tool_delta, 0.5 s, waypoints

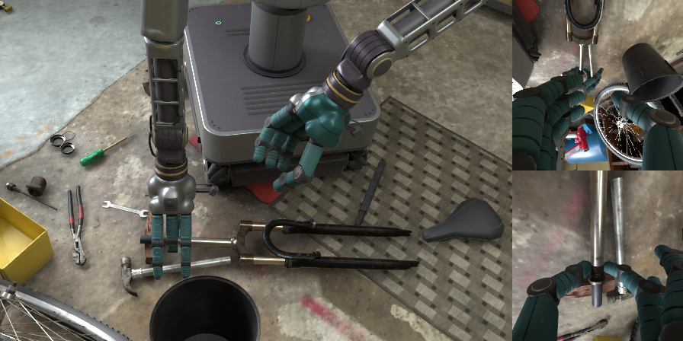R -142 1348 872, 0 97 -25, 6 -25 -97, 20, tips 0 -26 232, 37 124 232, 0 23 235, -37 125 232. L 120 1003 855, -47 86 -19, 20 -11 -97, 56, tips 0 44 232, 37 -41 235, 0 -40 234, -37 -41 234. Camera 1402, 5 76 65, 100 -7 0

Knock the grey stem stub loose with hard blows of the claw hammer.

R500501499500501501509t500495499i500509496m500504500r500509495 L500500500500501501499t500501500i500500500m500500500r500500500
